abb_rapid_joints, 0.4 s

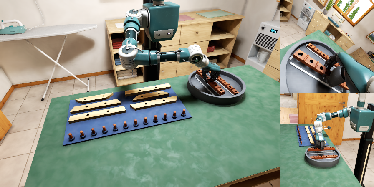R joints 72 20 -82 96 87 -50 -20, 464 171 75, 0 15 -99, 1 99 15, 19, tips 15 30 124, 24 64 125, 6 64 125, -10 42 56, -22 42 50. Torso joints 657. Base. Camera 1127 -379 586, -78 17 -61, 24 97 -4
MoveAbsJ [72.1,20.0,-82.0,96.2,87.3,-49.9,-19.7], vmax, fine, tool0;
g_MoveTo 19.0;
Set_thumb [14.7,29.9,123.9];
Set_index [23.8,63.6,125.1];
Set_middle [6.0,64.1,124.7];
Set_ring [-9.7,42.3,55.8];
Set_little [-22.0,41.6,50.5];
Set_torso [657.3];
Set_base [0.0,0.0,0.0];

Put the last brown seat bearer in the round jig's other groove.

MoveAbsJ [69.7,20.0,-82.8,95.0,85.8,-48.2,-21.1], vmax, fine, tool0;
g_MoveTo 4.4;
Set_thumb [17.7,45.9,118.9];
Set_index [22.6,55.1,122.3];
Set_middle [6.0,56.0,122.7];
Set_ring [-10.7,43.3,55.8];
Set_little [-21.3,40.8,51.2];
